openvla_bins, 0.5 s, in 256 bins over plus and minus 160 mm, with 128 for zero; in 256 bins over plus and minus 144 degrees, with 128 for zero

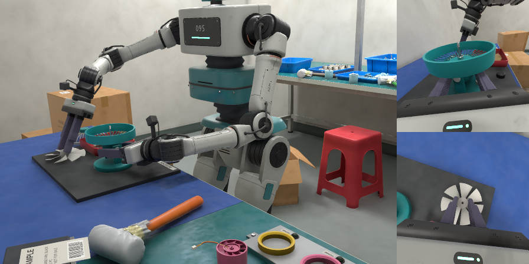R -450 54 1429, -30 95 -9, -71 -16 68, 30. L -273 55 1322, -78 2 63, 60 -25 76, 59. Base. Camera 463, -5 -96 -27

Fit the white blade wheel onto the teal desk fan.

135 76 107 128 124 127 1 128 128 128 128 128 128 98 128 128 128
